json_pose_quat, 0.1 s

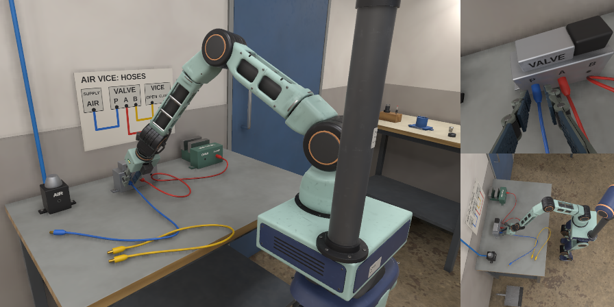R 744 142 56, 67 0 -74, 0 -100 0, 28. Base. Camera -303 623 540, 69 -65 -32, -68 -73 1
{"arm": {"position": [0.744, 0.142, 0.056], "rotation": [0.001, -0.934, 0.001, -0.358], "gripper": 0.028}, "base": [0.000, 0.000, 0.000]}

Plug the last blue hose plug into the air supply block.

{"arm": {"position": [0.744, 0.142, 0.057], "rotation": [0.001, -0.934, 0.001, -0.357]}}
